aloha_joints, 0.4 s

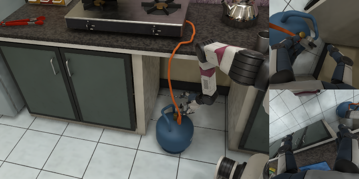R joints 170 5 79 107 -47 -74 1, 455 68 944, 0 0 -100, 0 100 0, 126, tips 0 -75 145, 23 74 147, 0 74 147, -23 74 147. L joints 100 41 28 76 -140 -55 -34, 495 586 389, 10 70 -71, 52 57 63, 78, tips 0 48 145, 23 -47 147, 0 -47 146, -23 -46 147. Torso joints 31. Camera -555 130 1527, 59 46 -66, 58 -81 -6
[1.747, 0.721, 0.482, 1.325, -2.446, -0.953, -0.585, 0.62, 0.000, 0.048, 0.145, 0.023, -0.047, 0.147, 0.000, -0.047, 0.146, -0.023, -0.046, 0.147, 2.964, 0.092, 1.384, 1.872, -0.818, -1.291, 0.024, 1.00, 0.000, -0.075, 0.145, 0.023, 0.074, 0.147, 0.000, 0.074, 0.147, -0.023, 0.074, 0.147, 0.031]

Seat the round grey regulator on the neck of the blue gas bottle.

[1.741, 0.733, 0.537, 1.349, -2.449, -1.038, -0.374, 0.62, 0.000, 0.049, 0.144, 0.023, -0.047, 0.147, 0.000, -0.048, 0.147, -0.023, -0.046, 0.146, 2.964, 0.092, 1.384, 1.872, -0.818, -1.291, 0.024, 1.00, 0.000, -0.075, 0.145, 0.023, 0.074, 0.147, 0.000, 0.074, 0.147, -0.023, 0.074, 0.147, 0.031]
